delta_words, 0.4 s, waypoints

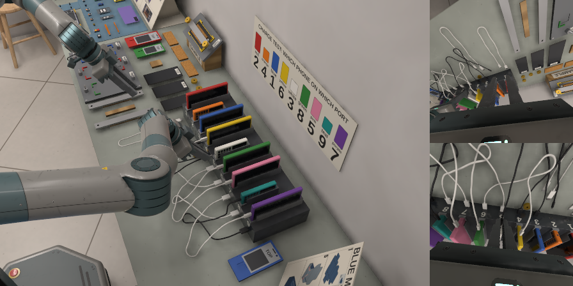R -36 1014 831, 52 82 23, -40 0 91, 7. L -284 912 1041, 52 85 8, -15 0 99, 26. Base. Camera 1122, 0 75 66, 100 0 0

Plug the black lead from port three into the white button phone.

R right 9 away 4 close 7 L right 0 B500500500
